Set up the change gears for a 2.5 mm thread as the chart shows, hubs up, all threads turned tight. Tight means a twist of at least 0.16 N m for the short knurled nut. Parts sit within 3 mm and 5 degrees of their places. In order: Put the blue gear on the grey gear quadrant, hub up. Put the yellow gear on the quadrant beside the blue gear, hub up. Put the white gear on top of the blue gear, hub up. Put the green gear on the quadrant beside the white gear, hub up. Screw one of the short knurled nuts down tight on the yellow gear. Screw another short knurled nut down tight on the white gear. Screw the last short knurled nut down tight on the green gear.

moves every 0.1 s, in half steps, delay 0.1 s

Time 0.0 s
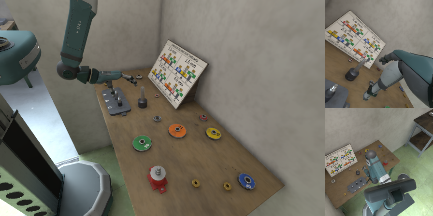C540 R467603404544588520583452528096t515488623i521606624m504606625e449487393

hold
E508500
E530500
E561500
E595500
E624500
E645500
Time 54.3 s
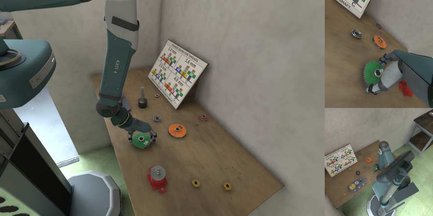C540 R491638359500600500599500515076t515501624i524592625m507593626e481498354

R456452578500474500500
R448456590500468500500
R442460596500466500500
R440462599502464501500
R440464602502464501500
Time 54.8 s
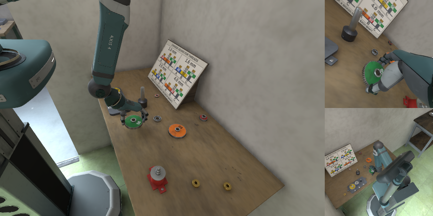C540 R480627379500600499592500539076t516501624i524592625m507593626e473488372

R440464602502462501500
R441466600502464501500
R442474596502466501500
R443484590502468501500
R451494578500472500500
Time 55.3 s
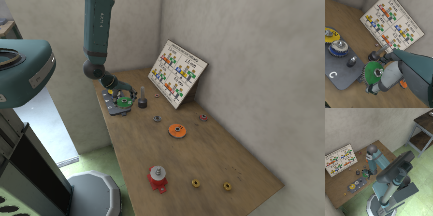C540 R465619403500600500575500566076t516501624i524592625m507593626e456479391

R460502565500478500500
R472504546502486501500
R480504530502492501500
R489500517
R496498507500498500500
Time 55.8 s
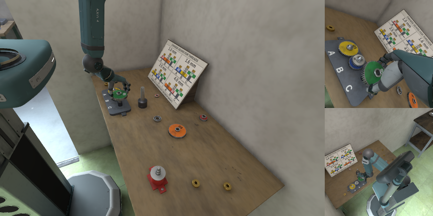C540 R456620418500600500563500578076t516501624i524592625m507593626e447479400

hold
hold
R498502499
R497510498t500523500m500489499
R497516498
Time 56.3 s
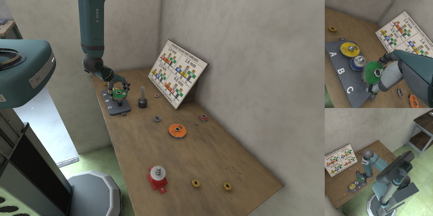C540 R456620419500600500562500578076t516501624i524592625m507593626e446479400

R498520499501500498500
R500522500
R500524500
R500524500500500500500
R499522497
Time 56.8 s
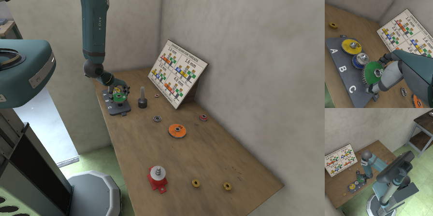C540 R456626419500600500562499578076t515501625i524592625m507592625e448486403

R498518499
R498512499
hold
hold
hold
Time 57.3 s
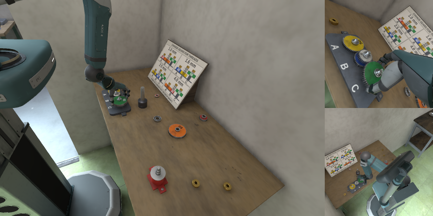C540 R456630418500600500562500578076t515501625i524592625m507593625e450491405

R500500500t501512501i499494501m500495500
Rt500499500i500499500m500499500
Rt500498500i500502500m500502500
Rt500496500i500504500m500504500
Rt500494500i500508500m500507500
hold
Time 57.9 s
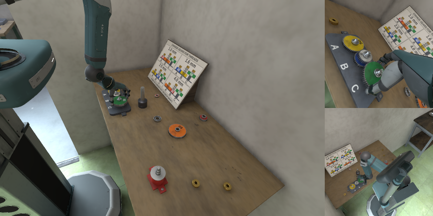C540 R456631419500600500562500578082t514498624i524595625m507595625e450491405

Rt501498500i500503500m500503500
hold
Ri500499500
hold
R500492500
R499480502
R493470507500496500500
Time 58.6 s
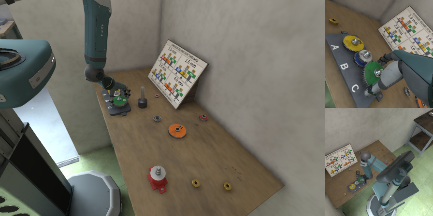C540 R456630419500600500562500578091t515494625i524600625m507600626e449490405

R486464517500494500500
R477468535500488500500
R468476553500484500500
R456482571500478500500
R447486585500474500500
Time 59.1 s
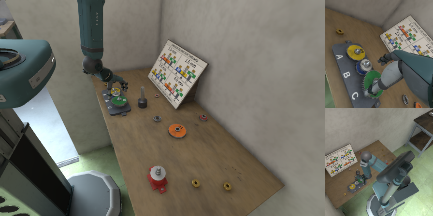C540 R451623425500600500556500583091t515494625i524600625m507600626e442482405

R441494593500474500500
R438506598500474500500
R436516597500476500500
R437526595502478501500
R440532592502480501500
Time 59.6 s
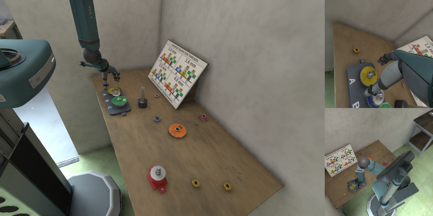C540 R437623448501600500536500593091t515494625i524600625m507600626e427482413

R442534584500482500500
R450530572500486500500
R459524559502490501500
R470518545502492501500
R479512532
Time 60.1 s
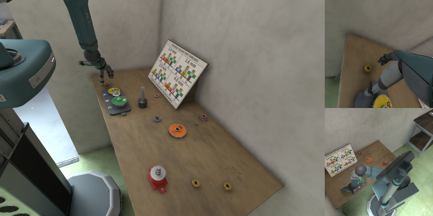C540 R424630468500600500522500598091t515494625i524600625m507600626e418492420

R486508517500496500500
R493502507
hold
hold
hold
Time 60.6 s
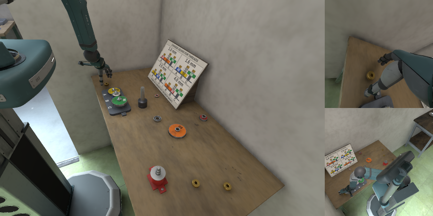C540 R421632473500600500519500598091t515494625i524600625m507600626e415494422

R501512503t500504500i500494500m500496500
R499524504
R499532504t500504500i500495500m500496500
R499532504t500504500i500495500m500495500
R499524502t500504500i500494500
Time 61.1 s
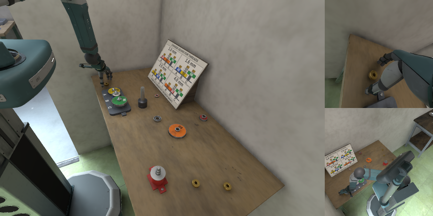C540 R421637474500600500519500598081t515498625i524594625m507596626e415498423

R500516500t500504500m500495500
R500508500t500503500i500495500m500495500
Rt500503500i500494500m500495500
Rt500503500m500495500
Rt500503500i500495500m500495500
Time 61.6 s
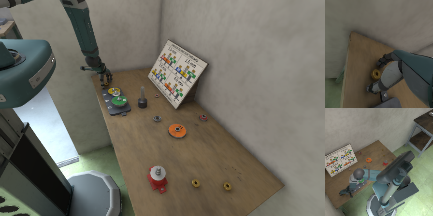C540 R421640474500600500519500598068t515504625i524585625m507588626e416502424

Rt500503500i500495500m500495500
Rt500503500i500495500m500495500
Rt500503500i500495500m500495500
Rt500503500i500495500m500495500
Rt500504500i500495500m500495500
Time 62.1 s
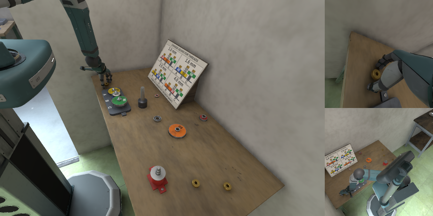C540 R421640474500600500519500598056t515508625i524577625m507581626e416502424

Rt500504500i500495500m500494500
Rt500504500i500495500m500494500
Rt500505500i500495500m500494500
Rt500505500i500495500m500494500
Rt500505500i500495500m500494500
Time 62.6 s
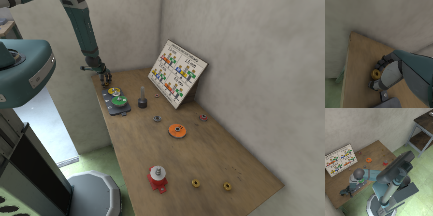C540 R421640474500600500519500598042t516514625i524570625m507572626e416502424

Rt500505500i500495500m500494500
Rt500506500i500495500m500494500
Rt500506500i500495500m500494500
Rt500506500i500495500m500494500
Rt499506500i500495500m500494500
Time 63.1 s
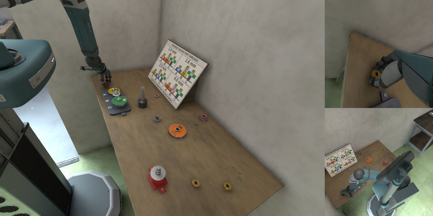C540 R421640474500600500519500598026t516522625i524562625m507563626e416502424

Rt499502500i500497500m500499500
Rt500506498i499498499m500498498
Rt501511497i499497498m500496497
Rt502515497i499495498m499494497
Rt501513497
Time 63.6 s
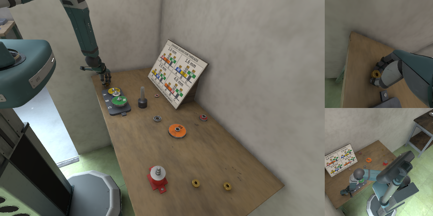C540 R421640474500600500519500598022t515524624i524560625m507561625e416502424

hold
Ri499494498m500493497
hold
hold
R504490493
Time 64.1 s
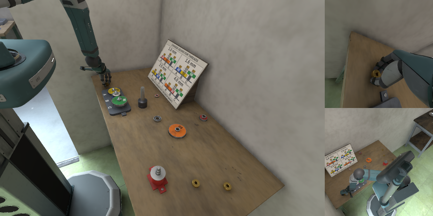C540 R421640474500600500519500598021t515525624i524560625m506561625e416502424

R510480485500502500500
R519470474502506501500
R527464463500508500500
R539456451500510500500
R547454440500514500500
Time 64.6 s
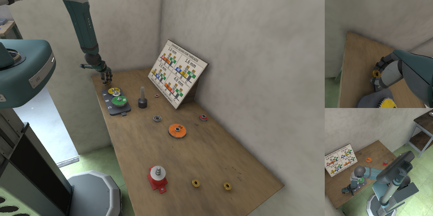C540 R426634468500600500523500597021t515525624i524560625m506561625e418496422

R550458435500516500500
R550464435500516500500
R545476443498514499500
R538490453498512499500
R530498465498508499500
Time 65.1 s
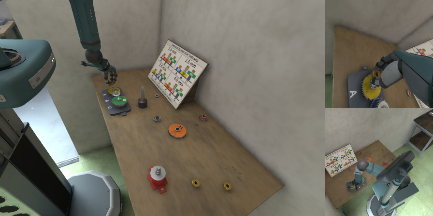C540 R437625453500600501535500594021t515525624i524560625m506561625e426485415

R521500475500506500500
R510500488
hold
hold
hold
R503512499
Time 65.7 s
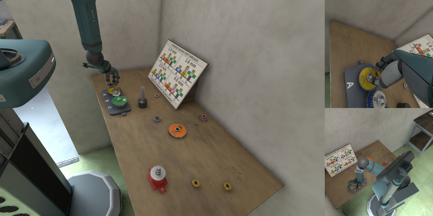C540 R440625449500600500539500592021t515525624i524560625m506561625e430485413

R502522501
R500524500
R500516500500500500500
R500508500
hold
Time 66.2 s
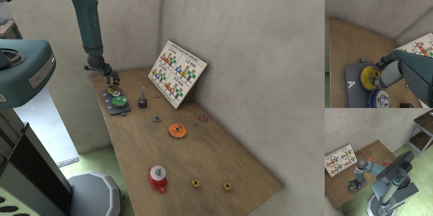C540 R441629449500600500539500592021t515525624i524560625m506561625e430488415

hold
R502502501t501506499i499497499m500497499
R504500505t500501500i500500501m500500501
R506498509t500498500i500502500m500502500
R507496512t500497500i500505500m500505500
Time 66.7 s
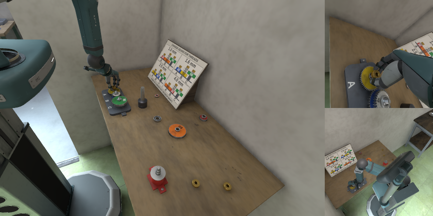C540 R441629449500600500539500592023t516522625i524560626m506561625e430489415

R501498513t500497500i500505500m500506500
R497498512500498500500i500504500m500504500
R492500512t500502499
R492500512500496500500t500504499
R492500512
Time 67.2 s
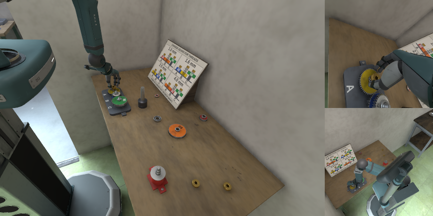C540 R440629452500600500538500593036t515515625i524565625m506566625e430489415

R496498514t501507499
R498498513t501508499
R502500516t501509499
R503500517t500510499
R503498517501498498500t499511499
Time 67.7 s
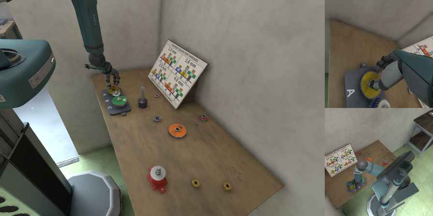C540 R439629454500600500536501593037t518514624i524566625m506566625e429489416

R506498516
R510500514501500498500t495511499
R512500510500502500500
R512500508t491507499
R510500507t489503499
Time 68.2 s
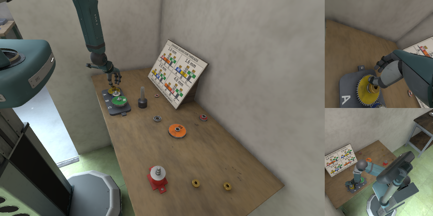C540 R441629457500600500537500593026t522525624i524566625m506566625e429489416

R509500504500502500500t489498499
R510500499t491495500
R511502495500502500500t493492501
R511502495500502500500t495490501
R509502494500502500500t497488501
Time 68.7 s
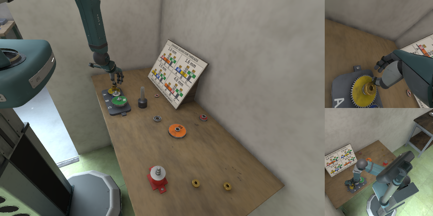C540 R444629458500600500539500592023t512528622i524566625m506566625e430489415

R508502491500502500500t498488501
R506502487500502500500t500487501
R504502483500502500500t501487502
R502502482500502500500t502487502
R502502482t504486502
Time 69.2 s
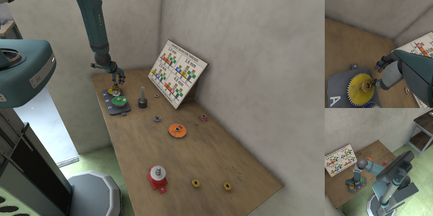C540 R447629457500600501541499591027t510524623i524566625m506566625e432489415

R500502481t506486501
R497502483500502500500t508487501
R495502485t509491501
R494502487t510496501
R494500487t510501500
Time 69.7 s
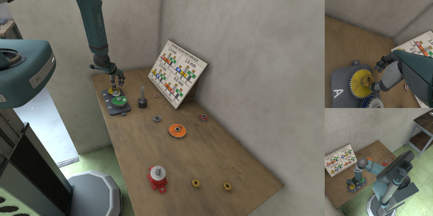C540 R446629453500600500541500591042t511509624i524566625m506566625e433489414

R495500489t508504500
R494500491500500500500t506507500
R492500495t504508500
R489500495500498500500t503509499
R488500497500498500500t502509499
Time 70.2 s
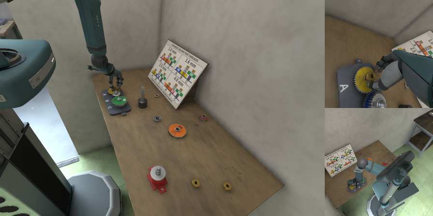C540 R444629451500600500541500591039t518512625i524566625m506566625e432489414

R488500500500498500500t501509499
R491500503500498500500t500508499
R491500506500498500500t500508499
R490498508500498500500
R489498509500498500500t501508500
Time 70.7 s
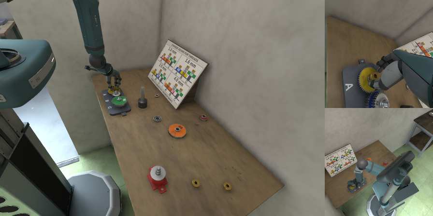C540 R441629451500600500539500592034t516517624i524566625m506566625e431489415

R491500511500498500500
R494500513500498500500t501508499
R497500515t500508499
R499500516501498498500t500509499
R499500516t499509499
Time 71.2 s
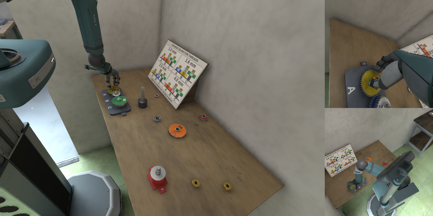C540 R439629453500600500537501593034t518517624i524566625m506566625e429489416

R501498517t498510499
R505498515t496509499
R507498514t495509498
R508500513t493507498
R510500514t492506498
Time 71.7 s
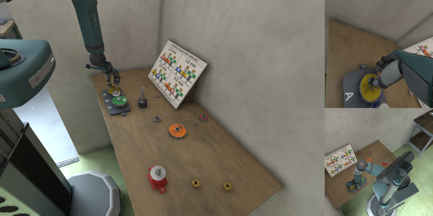C540 R440629456500600500536500593029t521522624i524566625m506566625e429489416

R509500511500500500500t490503499
R510500507t489500500
R509500501500502500500t490497500
R511500498t491494501
R511502498500502500500t493491501
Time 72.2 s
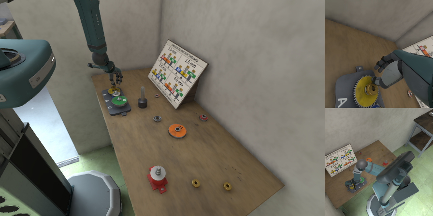C540 R443629458500600500538500593022t515529622i524566625m506566625e430490416

R511502498t495489501
R509502494500502500500t497488501
R508502488t499487501
R507502486500502500500t500487502
R507502486499502502500t501486502
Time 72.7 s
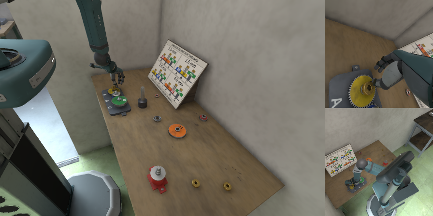C540 R446629458500600501539499592026t511525623i524566625m506566625e431490415

R505504484499502502500t502485502
R502504482500502500500t503486501
R499504480t505486501
R498504482500502500500t507487501
R497502483t509490501
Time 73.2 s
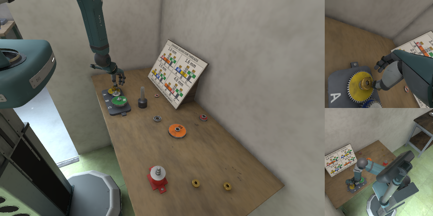C540 R447629455500600500541499591036t509515624i524566625m506566625e433490414

R498502484t510496500
R496500488t510500500
R495500489t509503500
R492500490t507506500
R491500492500500500500t506508500
